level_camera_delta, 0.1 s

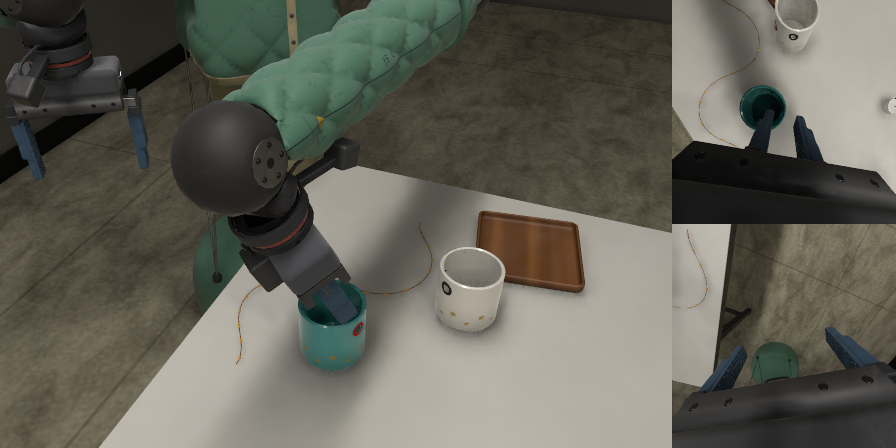R -295 389 625, 0 100 0, -98 0 -20, 110. L -2 435 441, 38 90 19, 45 0 -90, 29. Camera 1373, 0 61 79, 100 0 0

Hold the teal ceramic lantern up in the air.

R500500500 L501504500500500500500
